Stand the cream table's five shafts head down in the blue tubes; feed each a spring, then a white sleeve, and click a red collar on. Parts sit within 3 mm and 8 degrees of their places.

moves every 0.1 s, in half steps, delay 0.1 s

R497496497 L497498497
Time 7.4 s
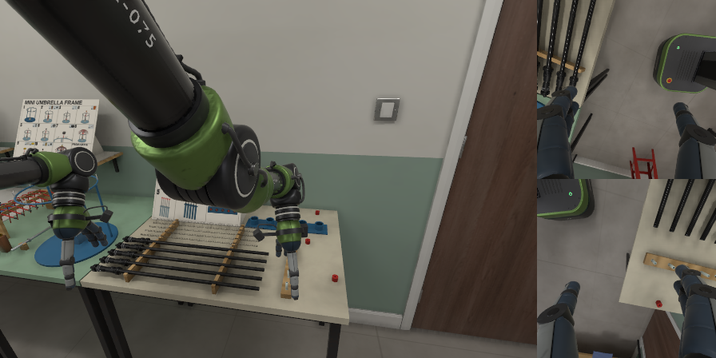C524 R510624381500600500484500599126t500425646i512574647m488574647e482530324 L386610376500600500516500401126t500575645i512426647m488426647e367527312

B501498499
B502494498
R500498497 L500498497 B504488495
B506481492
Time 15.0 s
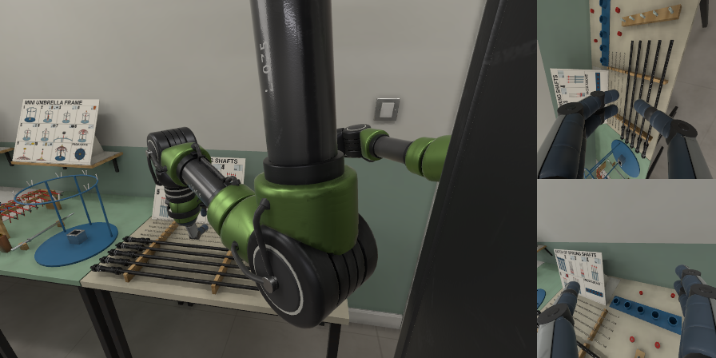C524 R520567466468539587594521525126t500425646i512574647m488574647e586532343 L458592390511576564487565425020t500519645i512482647m488482647e510548302

R459470504491506520500
hold
hold
L503498497
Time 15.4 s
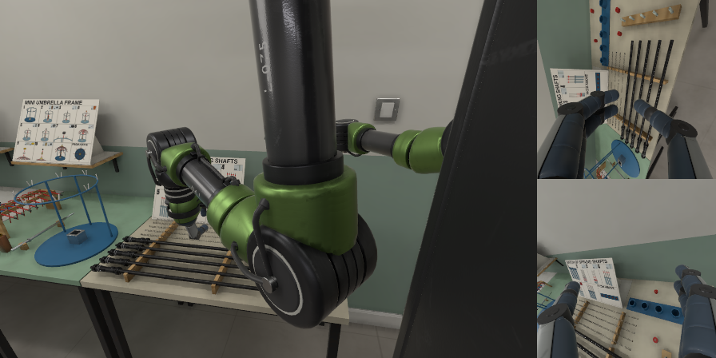C524 R515563467467540586593530522126t500425646i512574647m488574647e584530344 L458592390511576564487565425020t500519645i512482647m488482647e510548302

hold
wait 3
R503496494 L501496496
hold
hold
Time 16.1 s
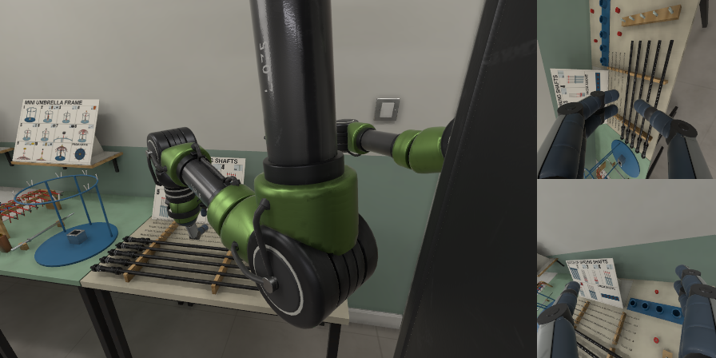C524 R515563466467540586593530522126t500425646i512574647m488574647e584530344 L458591390511576564487565425020t500519645i512482647m488482647e510548302

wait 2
R503498497
R503502497 L503504497
R503512497e500514500 L503514497e500516500
R503526497e500528500 L503526497e500530500
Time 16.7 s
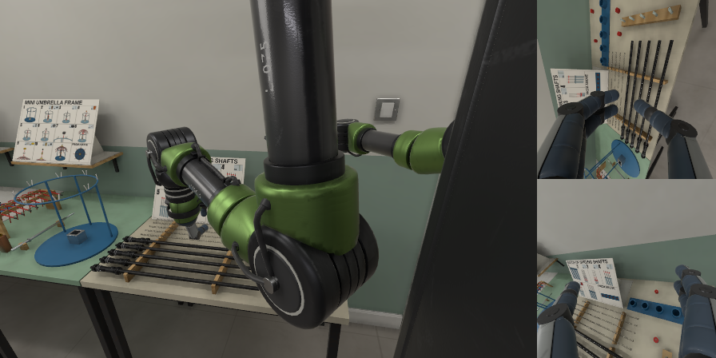C524 R515564466467539586593530522126t500425646i512574647m488574647e584531344 L458592390511576564487565425020t500519645i512482647m488482647e511548302

R503538497e500544500 L501540499e499544501
R501550499e499548501 L501550499e500550500
R500562497e499550504 L501562499e500554500
R500564497e499552504 L500564497e500554500
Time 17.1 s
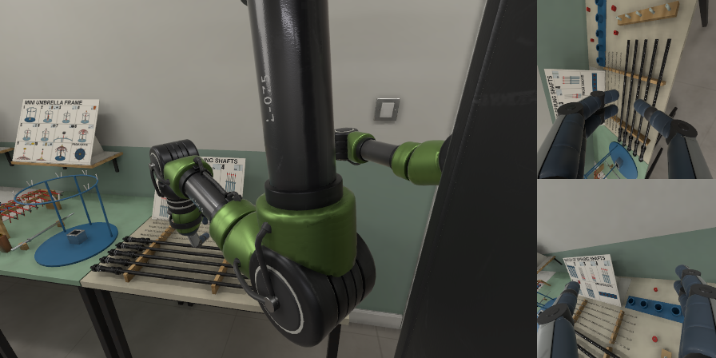C524 R515572466467540586593530522126t500425646i512574647m488574647e584538344 L458600390511576565487565425020t500519645i512482647m488482647e511556302

R501558496e499554501 L501560496e500554500
R503554497e499554501 L501554496e500554500
R503552497e499554501 L503552497e500554500
R503550497e499554501 L501550499e499556501
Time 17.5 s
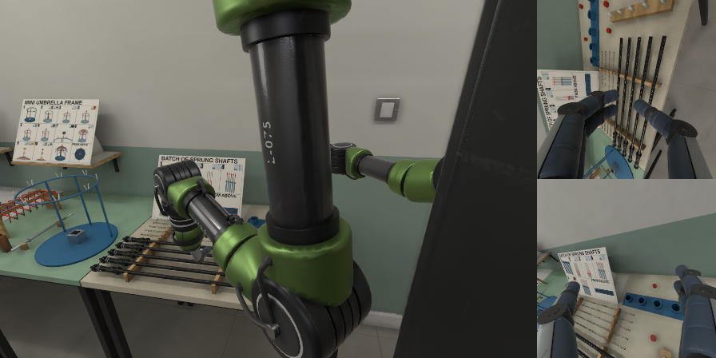C524 R515582466467539586593530522126t500425646i512574647m488574647e584547344 L458610390511576564487565425020t500519645i512482647m488482647e511564302

R501552499e499554501 L501552499e499556501
R500554497e499554501 L501554499e499556501
R500556497e499554501 L500556497e500556500
R501552496e500554500 L500552497e500556500
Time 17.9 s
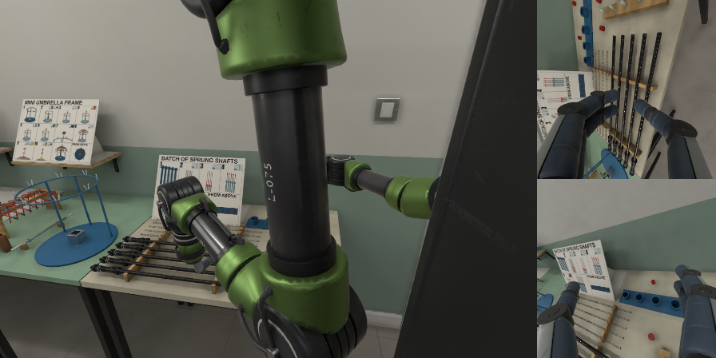C524 R515591466467539586593530522126t500425646i512574647m488574647e584556344 L458619390511576564487565425020t500519645i512482647m488482647e511574302

R503552497e500554500 L500552497e500554500
R503550497e499554501 L501552499e500554500
R501552499e499552501 L501552499e500554500
R501550499e499554501 L501550499e500554500
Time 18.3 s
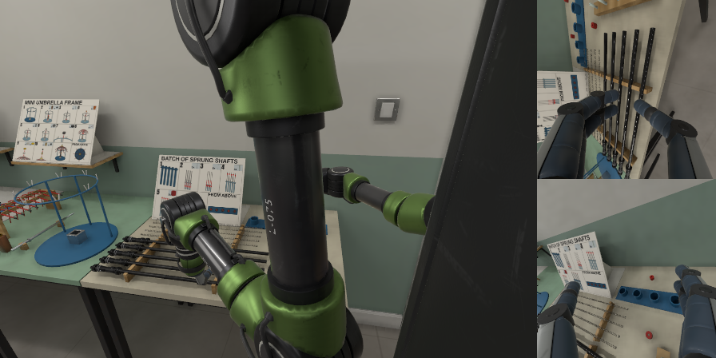C524 R515600466467539586593530522126t500425646i512574647m488574647e584565344 L458628390511576565487565426020t500519645i512482647m488482647e511583302

R501550499e499554501 L501550499e500556500
R501552496e500556500 L501552499e500556500
R501554496e500554500 L501554499e500556500
R501552496e499554501 L501554499e500554500
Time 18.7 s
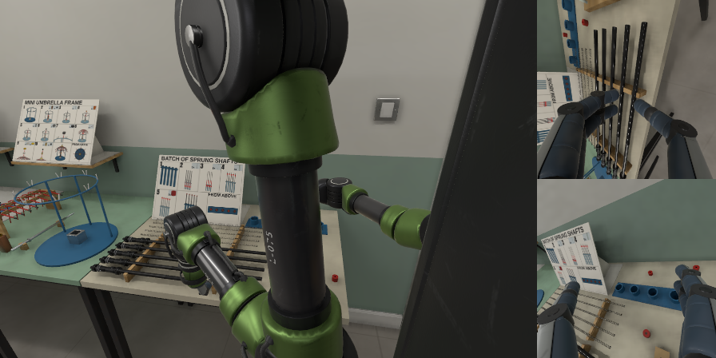C524 R515609466467540586593530522126t500425646i512574647m488574647e584574344 L458637390511576565487565426020t500519645i512482647m488482647e511592302

R501546499e500554500 L500546497e500554500
R501536499e500552500 L500536497e499552501
R501522499e500538500 L500522497e499536501
hold
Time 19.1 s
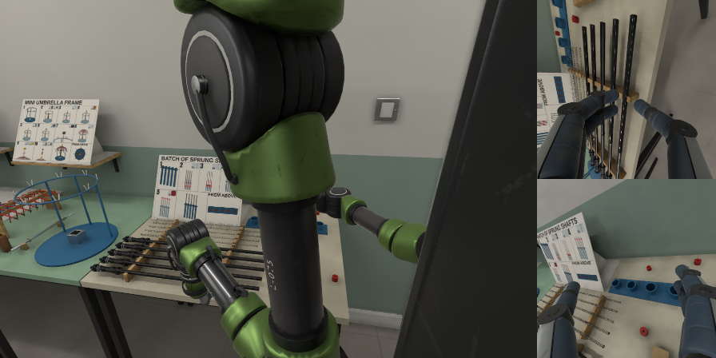C524 R515616466467540586593530522126t500425646i512574647m488574647e584583344 L458644390511576565487565425020t500519645i512482647m488482647e511600302

hold
hold
hold
L504506504
L508514511
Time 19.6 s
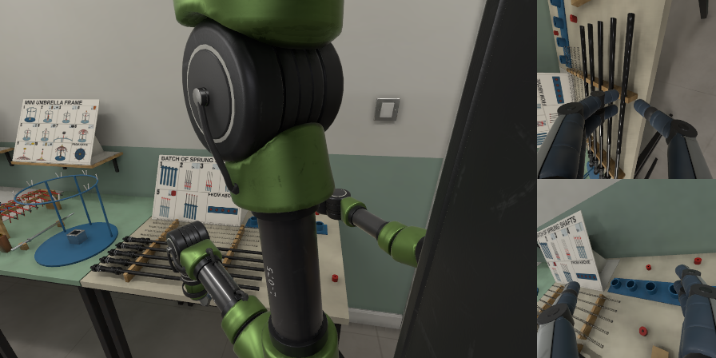C524 R515616466467539586593530522126t500425646i512574647m488574647e584583344 L458644390511576565487565425020t500519645i512482647m488482647e510601302

L512526521
L515534530
L518540536
L519542537
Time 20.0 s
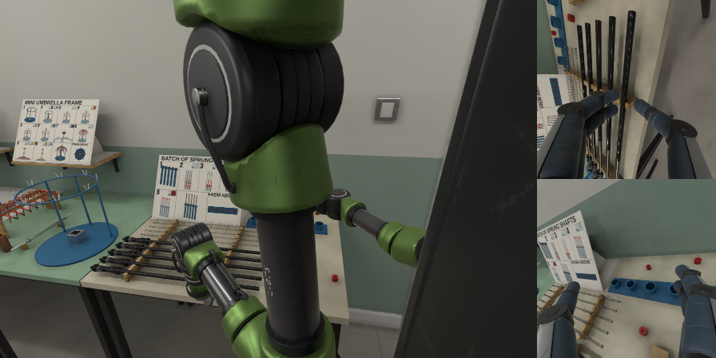C524 R515616466467539586593530522126t500425646i512574647m488574647e584583344 L460649394511576564487565425020t500519645i512482647m488482647e508601303

L518536530
L514526523
L510514513
L504506504
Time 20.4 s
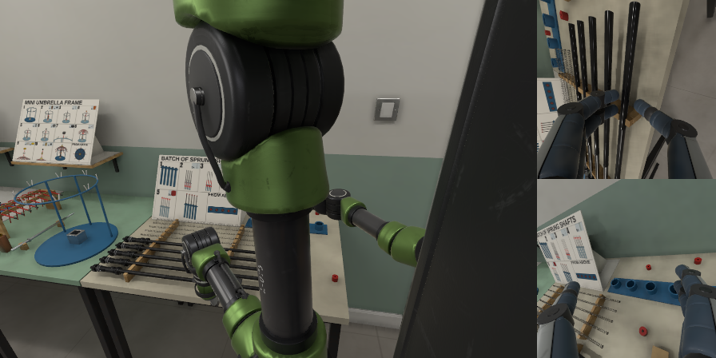C524 R515616466467539586593530522126t500425646i512574647m488574647e584583344 L463655399511576564487565425020t500519645i512482647m488482647e506601304

hold
L501500499
hold
hold
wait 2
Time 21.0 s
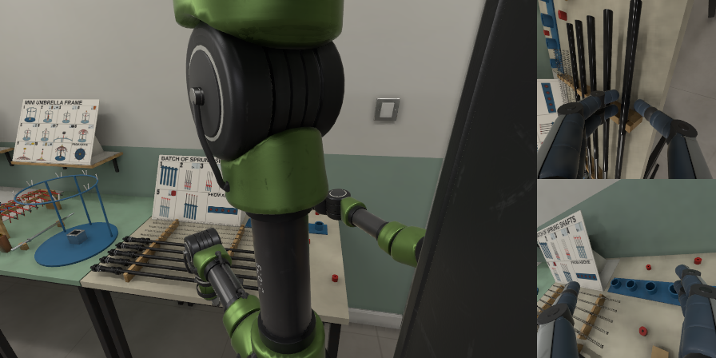C524 R515616466467539586593530522126t500425646i512574647m488574647e584583344 L463655400511576564487565425020t500519645i512482647m488482647e506601304

hold
L500496497
hold
L499496499
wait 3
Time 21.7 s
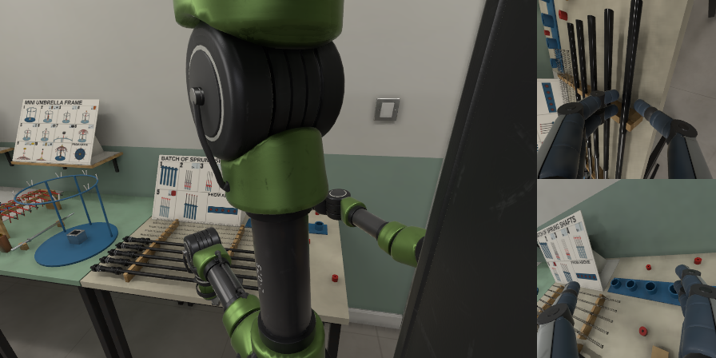C524 R515616466467539586593530522126t500425646i512574647m488574647e584583344 L463655400511576564487565425020t500519645i512482647m488482647e506601304

Lt500497501i500503501m500503501
Li500504500m500504500
Lt500496501i500504500m500504500
Lt500495500i500505499m500505499
Lt500494499i500505499m500505499
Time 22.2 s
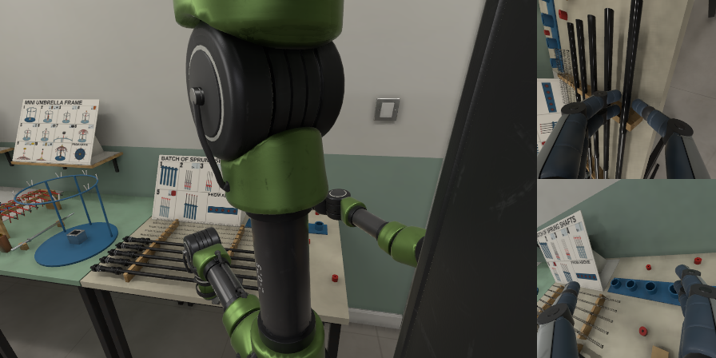C524 R515616466467539586593530522126t500425646i512574647m488574647e584583344 L463655400511576564487565425012t500515646i512485647m488485647e506601304

Lt500494499i500505499m500505499
Lt500493498i500506498m500506498
Lt500493498m500506498
Lt500492497
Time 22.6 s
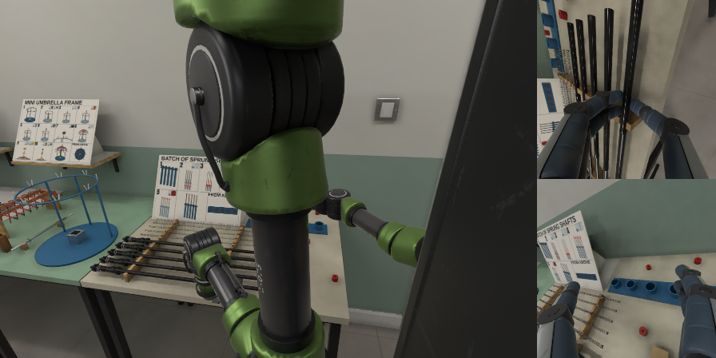C524 R515616466467539586593530522126t500425646i512574647m488574647e584583344 L463655400511576564487565425007t500512646i512488647m488487647e506601304

Lt500491496
hold
Lt500491496
hold
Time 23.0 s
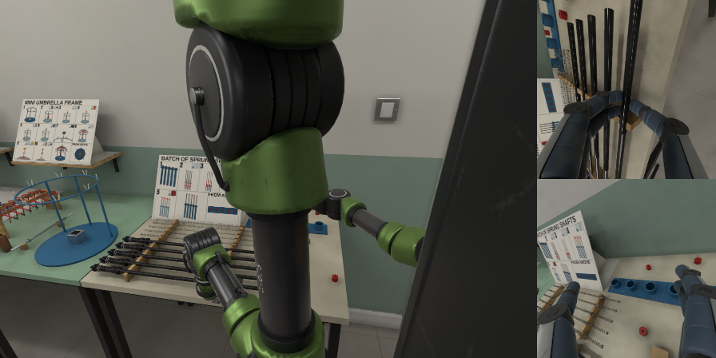C524 R515616466467539586593530522126t500425646i512574647m488574647e584583344 L463655400511576564487565425007t500511645i512487647m488487647e506601304

hold
L503490497507500496500
L503480497513500493500
L503466494523498486500
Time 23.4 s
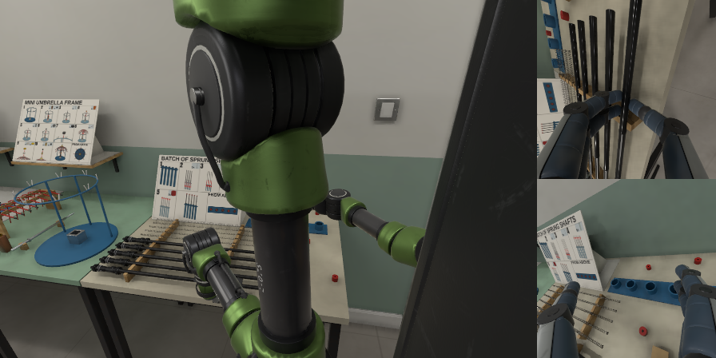C524 R515616466467539586593530522126t500425646i512574647m488574647e584583344 L463654400512574567488568427007t500511645i512487647m488487647e507601304

L503454494530498479500
L502444493536496474500
L499440493537496472500
L497436494539496474500
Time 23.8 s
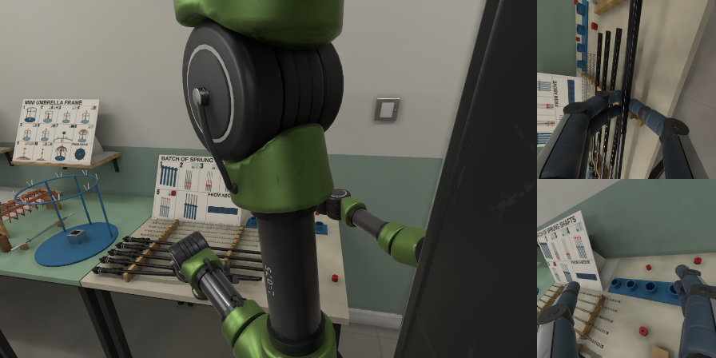C524 R515616466467539586593530522126t500425646i512574647m488574647e584583344 L463646399520559579500580440007t500511645i512487647m488487647e511601302

L496432496540494472500
L492424497539492471500
L489420497537492469500
L486414497536490471500
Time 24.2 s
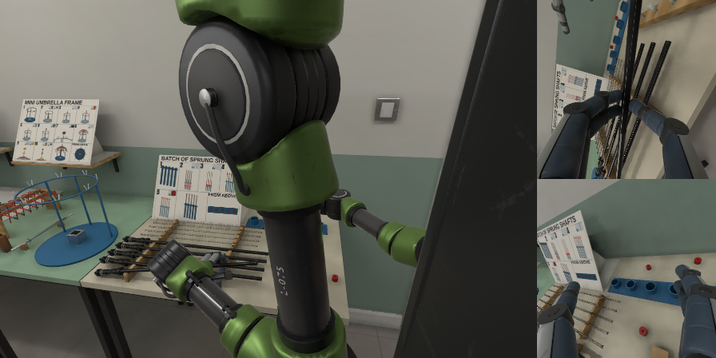C524 R515616466467539586593530522126t500425646i512574647m488574647e584583344 L462633399524537590516590459007t500511645i512487647m488487647e514600304

L483412497536488471500
L479410498534488469500
L476408501533486468500
L470404501532486466500
